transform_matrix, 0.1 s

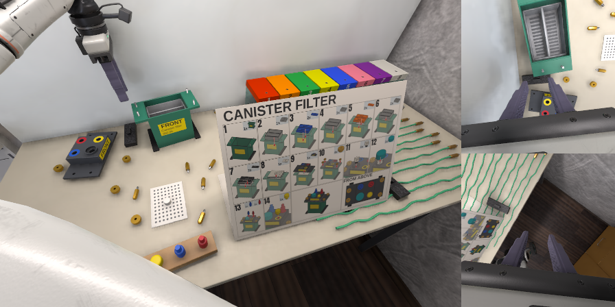R 504 -452 320, 1 0 -100, -45 -89 0, 46. L 509 544 182, 1 0 -100, -70 -71 0, 46. Base. Head 23 49. Camera 142 30 510, 61 26 -75, 39 -92 0
right matrix: 0.894 -0.449 0.009 0.504 -0.449 -0.894 -0.004 -0.452 0.010 0.000 -1.000 0.320; gripper: 0.046
left matrix: 0.710 -0.704 0.007 0.509 -0.704 -0.710 -0.002 0.544 0.006 -0.003 -1.000 0.182; gripper: 0.046
base: 0.000 0.000 0.000
head: 0.400 0.849

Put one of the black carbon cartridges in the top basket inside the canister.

right matrix: 0.894 -0.449 0.009 0.504 -0.449 -0.894 -0.005 -0.452 0.010 0.000 -1.000 0.320
left matrix: 0.698 -0.716 0.003 0.496 -0.716 -0.698 0.006 0.571 -0.002 -0.006 -1.000 0.148
